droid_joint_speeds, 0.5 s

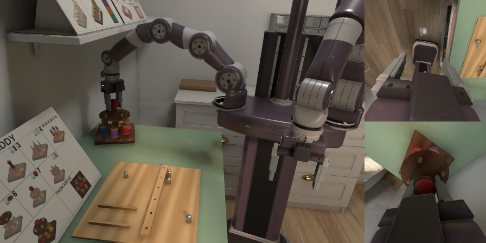R joints 89 47 16 61 0 55 -160, 70 -709 932, 0 -1 -100, 95 -32 0, 48. L joints -21 16 22 101 0 41 21, 410 55 983, 0 0 -100, 0 -100 0, 94. Torso joints 710. Base. Camera 1037 -24 1377, -86 -31 -41, -36 93 4

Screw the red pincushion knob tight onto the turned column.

[-0.01, 0.01, 0.03, 0.01, -0.03, -0.06, 0.03, 0.59, 0.00, 0.00, 0.00, 0.00, 0.00, 0.00, 0.00, 0.00, 0.000, 0.000, 0.000, 0.000]
